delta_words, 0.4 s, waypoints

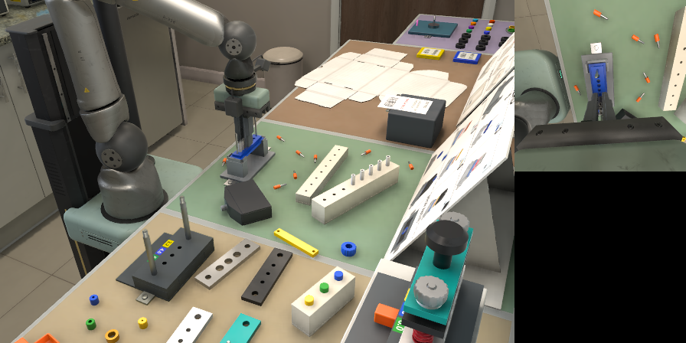R -58 549 996, 0 100 0, 88 0 -48, 7. Camera 623, -3 54 84, 100 6 0

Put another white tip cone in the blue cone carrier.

R right 0 tipaway 0 open 11
